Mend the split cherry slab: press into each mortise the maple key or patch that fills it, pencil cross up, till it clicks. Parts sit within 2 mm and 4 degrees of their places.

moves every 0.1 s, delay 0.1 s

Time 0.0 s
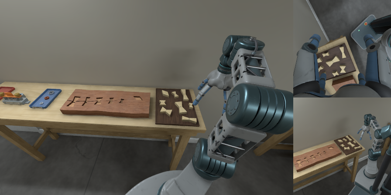C543 R583610368500600500405500468161t500407658i593500658m500593658r407500658e562554300

hold
B500500503
B500500509
B500500520
B500500530
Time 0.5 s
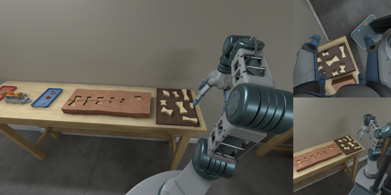C543 R583610368500600500405500468161t500407658i593500658m500593658r407500658e562554300

R499500500 B501500540
B501500547
R499499501 B501500555
B500500561
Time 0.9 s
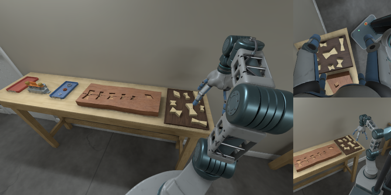C543 R583610368500600500405500468161t500407658i593500658m500593658r407500658e562554300

R499500500 B500500567
B501500572
B501500576
B501500579
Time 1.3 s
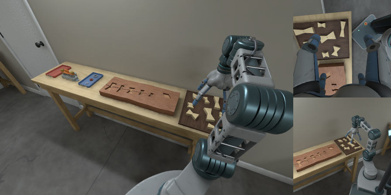C543 R583610368500600500405500468161t500407658i593500658m500593658r407500658e562554300

R500499500 B501500581
B501500582
B501500581
B501500578
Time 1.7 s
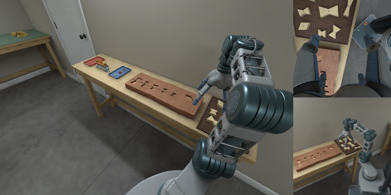C543 R583610368500600500405500468161t500407658i593500658m500593658r407500658e562554300

B501500575
B501500571
B501500566
B501500559
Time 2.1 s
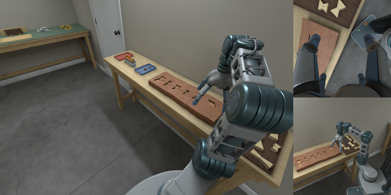C543 R583610368500600500405500468161t500407658i593500658m500593658r407500658e562554300

B500500551
B500500543
R501500499 B500500535
B501500526
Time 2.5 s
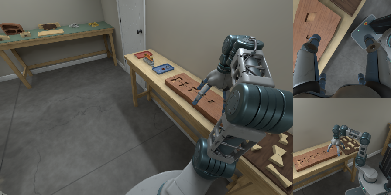C543 R583610368500600500405500468161t500407658i593500658m500593658r407500658e562554300

B501500517
R501501500
B501500496
R501500499 B505500485
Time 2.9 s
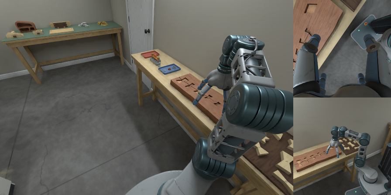C543 R583610368500600500405500468161t500407658i593500658m500593658r407500658e562554300

B510500473
B515499462
R501501500 B518499453
B522499446
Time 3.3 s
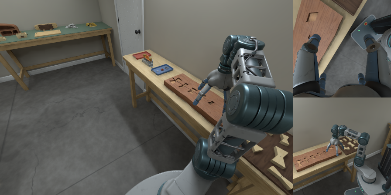C543 R583610368500600500405500468161t500407658i593500658m500593658r407500658e562554300

B525499439
B527498432
B529498426
B531498424
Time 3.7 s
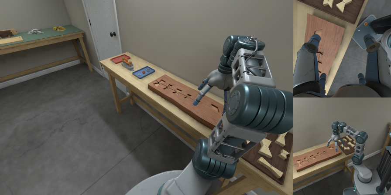C543 R584610368500600500405500468161t500407658i593500658m500593658r407500658e562554300

B531498423
B531498422
B531498423
B530498425
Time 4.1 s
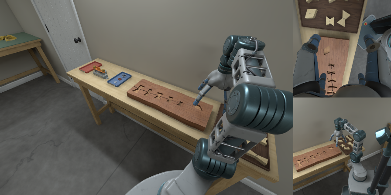C543 R584610368500600500405500468161t500407658i593500658m500593658r407500658e562554300

B528498429
B526498435
B524498443
B520499452
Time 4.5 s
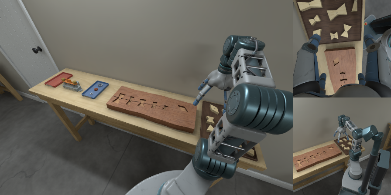C543 R584610368500600500405500468161t500407658i593500658m500593658r407500658e562554300

B516499461
B512499470
B508499480
R499499500 B504499491
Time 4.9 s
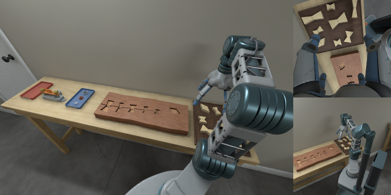C543 R584610368500600500405500468161t500407658i593500658m500593658r407500658e562554299

R499499500
hold
hold
B500500500
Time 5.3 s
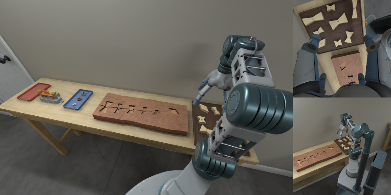C543 R583610368500600500405500468161t500407658i593500658m500593658r407500658e562554300

Ri504500498r496500498
Ri513500493r487500493
Ri519500489r481500489
Ri521500488r479500488
Ri517500489r483500489
Ri511500492r489500492
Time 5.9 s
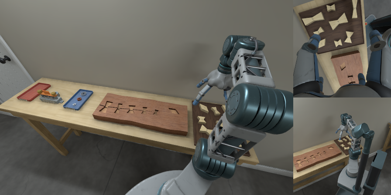C543 R583610368500600500405500468161t500407658i613500647m500593658r387500647e562554300

Ri508500493r492500493
hold
Rt500503500m500497500
R506506498500502500500t500512500m500488500
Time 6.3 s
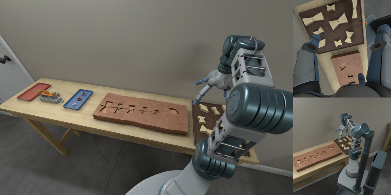C543 R583610368500600500405500468161t500407658i623500639m500593658r377500639e562554300

R513514496500504500500
R522522493500506500500t500511500m500489500
R527526491500507500500t500511499m500490499
R532531489500509499500t500511500m500489500
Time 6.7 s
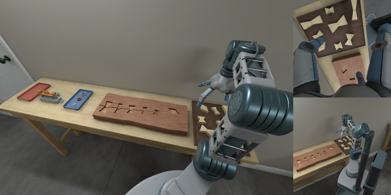C543 R590617366500600500403499474141t500420658i624500639m500580658r376500638e565554299

R536536488500510499500t500511500m500489500
R537538488500510500500t500512500m500489500
R537537488501511500500t500512500m500489500
R533534490501510499500t500511500m500489500
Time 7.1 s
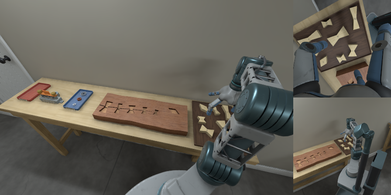C543 R607634361499600500400499491110t500437658i624500639m500566658r376500638e570554301

R527531491500508499500t500512500m500489500
R518527495500506499500t500512500m500489500
R510523497500505499500t500512500m500488500
R503514499t500512500m500488500
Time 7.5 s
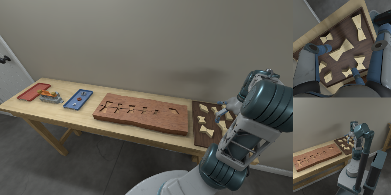C543 R615646358500600500400500500083t500452658i624500639m500553658r376500638e575555304

Rt500512500m500488500
Rt500513500m500487500
R500500500t500513500m500487500
Rt500512500m500487500
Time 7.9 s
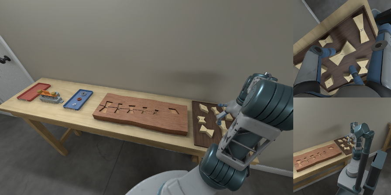C543 R616647358500600500400500501057t500465658i624500639m500541658r376500638e576555304

Rt500506500m500487500
Rt500503499m500495499
Rt500514494i498500501m500480491r503500503
Rt500504499i500500499m500494498r501500500
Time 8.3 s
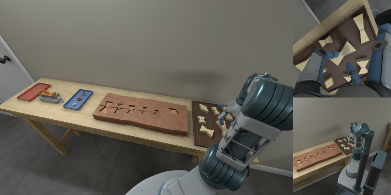C543 R616647358500600500400500501035t500474657i624500639m500528657r376500638e576555304

Rt500512495i497500502m500481492r503500503
Rt500494503i500500501m500507504r501500500
Ri501500500m500506504r498500498
Ri502500498m500510505
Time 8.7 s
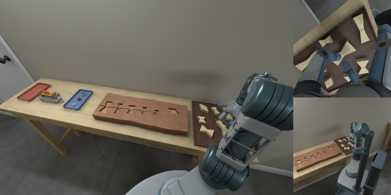C543 R616647358500600500400500501023t500479656i622500640m500520655r378500640e576555304

Rr498500498
R499505500
R499512500t500499500
R500517500
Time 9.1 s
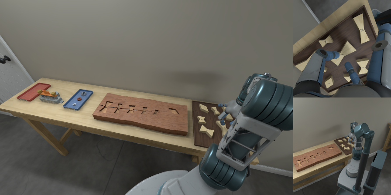C543 R616649358500600500400500501030t500476657i624500638m500524657r376500638e576555305

R500519500
R500517500501500500500
R500513500
R500507500
